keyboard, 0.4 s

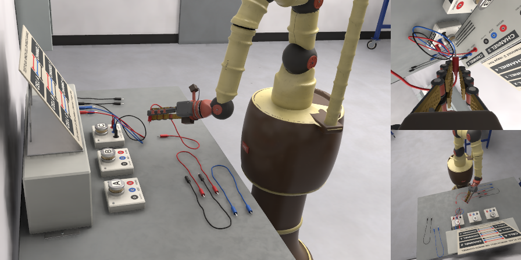R -97 736 1464, -86 34 39, -51 -50 -70, 11. Base. Camera 1736, 4 48 88, 100 -8 0

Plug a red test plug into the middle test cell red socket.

> a37 f18 s22 i23 q19 j4 x11
